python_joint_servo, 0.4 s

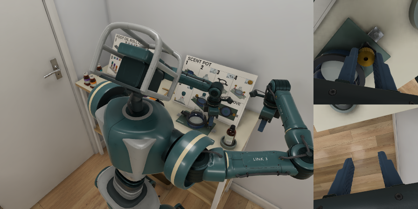R joints 94 52 -82 91 -87 102 -58, 497 -290 172, 0 0 -100, 99 13 0, 40. L joints 92 3 -99 75 95 -81 -161, 472 -52 58, 0 -1 -100, -79 -61 1, 25. Torso joints 387. Base. Camera -297 -415 855, 54 54 -64, 69 -72 -2
right.servo_j([1.645, 0.902, -1.429, 1.580, -1.523, 1.774, -1.013])
right.gripper.move(0.040)
left.servo_j([1.603, 0.057, -1.734, 1.315, 1.652, -1.411, -2.811])
left.gripper.move(0.025)
torso.move(0.387)
base.move(0.000, 0.000, 0.000)

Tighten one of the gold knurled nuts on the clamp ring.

left.gripper.move(0.040)
